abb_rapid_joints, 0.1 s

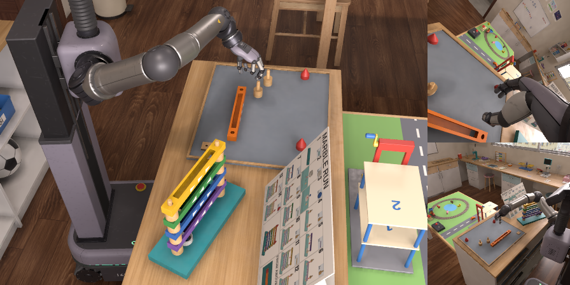R joints 124 26 69 98 -98 -84 96, 535 -39 1014, -1 0 -100, 90 -44 -1, 43, tips 13 12 105, 20 68 105, 5 67 106, -9 34 56. Torso joints 712. Base. Camera 447 -1278 1961, -2 70 -71, 100 -1 -3
MoveAbsJ [123.5,26.0,68.5,98.3,-97.9,-83.7,95.6], vmax, fine, tool0;
g_MoveTo 43.3;
Set_thumb [12.6,11.6,104.7];
Set_index [19.8,67.7,105.2];
Set_middle [4.9,67.4,105.6];
Set_ring [-8.6,34.0,55.7];
Set_torso [712.3];
Set_base [0.0,0.0,0.0];

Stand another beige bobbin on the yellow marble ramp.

MoveAbsJ [117.7,13.0,68.6,86.3,-99.1,-81.3,97.4], vmax, fine, tool0;
g_MoveTo 43.2;
Set_thumb [12.9,11.1,104.7];
Set_index [19.4,67.7,105.2];
Set_middle [4.9,67.6,105.7];
Set_base [0.0,0.2,0.0];
